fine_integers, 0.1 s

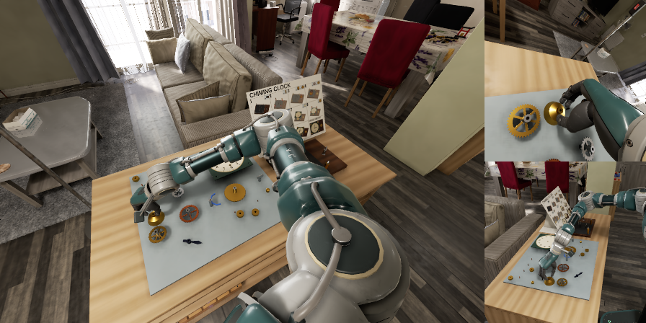R 546 -90 54, -1 0 -100, 88 48 -1, 23, tips 15 28 124, 24 67 126, 7 66 125, -10 40 66, -21 39 59. Base. Head -49 47. Camera 106 -64 649, 45 -51 -73, -75 -66 0
54647,-9022,5401,-16057,-26924,149,2300,1516,2816,12436,2382,6657,12557,665,6575,12492,-987,3954,6588,-2101,3873,5944,0,0,0,-8490,8216

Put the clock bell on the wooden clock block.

54606,-9033,4371,-16076,-26933,148,1980,1520,3089,12377,2381,6526,12538,620,6446,12450,-988,4032,6525,-2106,3972,5883,-15,16,-1,-8470,8219
